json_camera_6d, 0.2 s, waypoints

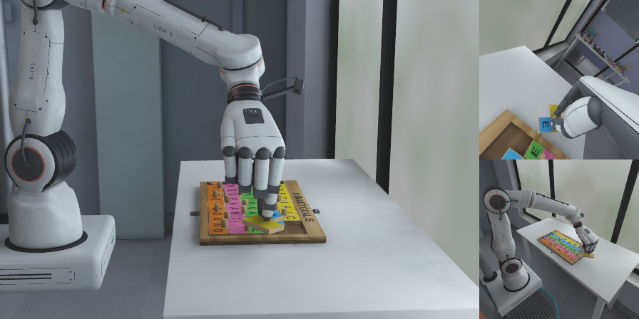R 46 87 1292, 1 98 22, 17 21 -96, 0, tips 22 52 177, 23 79 179, 9 63 92, -15 60 82, -31 59 74. Base. Camera 448, 0 -98 -22
{"arm": {"position": [0.046, 0.087, 1.292], "rotation": [0.986, -0.043, 0.163, 0.169, 0.212, -0.962], "gripper": 0.000, "thumb": [0.022, 0.052, 0.177], "index": [0.023, 0.079, 0.179], "middle": [0.009, 0.063, 0.092], "ring": [-0.015, 0.060, 0.082], "little": [-0.031, 0.059, 0.074]}, "base": [0.000, 0.000, 0.000]}

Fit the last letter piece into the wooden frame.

{"arm": {"position": [0.053, 0.084, 1.302], "rotation": [0.887, -0.114, 0.447, 0.461, 0.187, -0.867], "gripper": 0.000, "thumb": [0.022, 0.059, 0.175], "index": [0.024, 0.072, 0.176], "middle": [0.009, 0.063, 0.091], "ring": [-0.014, 0.060, 0.082], "little": [-0.030, 0.058, 0.075]}, "base": [0.000, 0.000, 0.000]}
